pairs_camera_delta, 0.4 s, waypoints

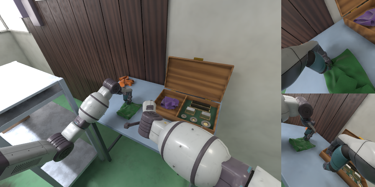R 48 127 747, 11 50 86, 8 -87 49, 38, tips 22 28 154, 30 87 155, 6 87 155. L -97 66 1040, 8 79 61, -45 57 -69, 0, tips 21 -47 154, 30 -65 155, 5 -63 154. Base. Camera 1554, -8 -79 -61

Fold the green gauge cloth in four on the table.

R: position x=+0 y=+0 z=+0 grip=+1 thumb thumb_x=+0 thumb_y=+0 thumb_z=+0 index index_x=+0 index_y=+0 index_z=+0 middle middle_x=+0 middle_y=+0 middle_z=+0 | L: position x=-1 y=-17 z=-12 rotation rx=-0.6 ry=-0.4 rz=-0.2 thumb thumb_x=+5 thumb_y=-37 thumb_z=-17 index index_x=-2 index_y=+26 index_z=-12 middle middle_x=+1 middle_y=+11 middle_z=-6 | base forward=+0 left=+0 turn_left=+0.0
